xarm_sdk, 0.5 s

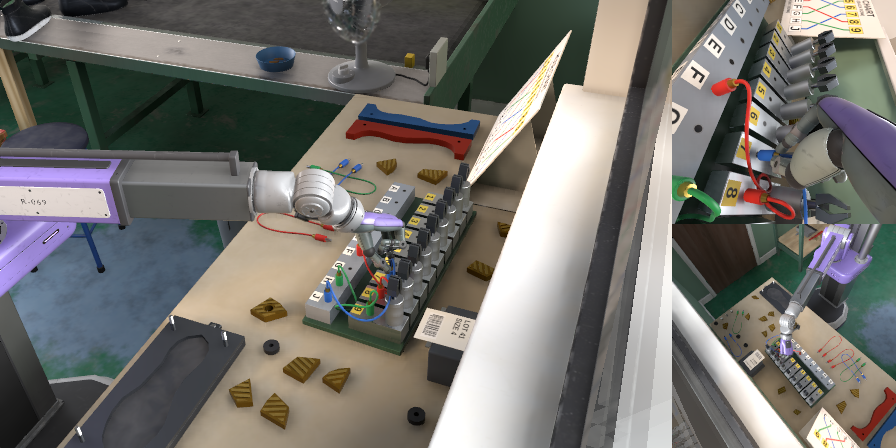R 797 297 89, 39 -16 -91, 38 92 0, 0, tips 15 40 122, 16 58 121, 6 34 79, -9 29 68, -17 30 59. Base. Camera 1142 -647 962, -34 71 -61, 92 40 -4
arm.set_servo_cartesian([796.7, 296.9, 89.2, 179.9, 24.9, 157.4])
arm.set_gripper_position(0)
arm.move_thumb(15.1, 40.3, 122.0)
arm.move_index(16.4, 57.6, 121.4)
arm.move_middle(6.5, 34.3, 79.5)
arm.move_ring(-8.5, 28.8, 68.1)
arm.move_little(-17.0, 29.9, 58.6)
base.move(0.0, 0.0, 0.0)

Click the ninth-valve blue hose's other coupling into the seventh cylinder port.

arm.set_servo_cartesian([796.2, 296.4, 75.5, 180.0, 24.9, 157.5])
arm.move_thumb(16.9, 59.1, 113.5)
arm.move_index(19.2, 40.6, 115.5)
arm.move_middle(7.3, 33.2, 74.0)
arm.move_ring(-8.4, 28.9, 62.3)
arm.move_little(-15.9, 31.0, 57.1)
base.move(0.1, -0.1, 0.0)
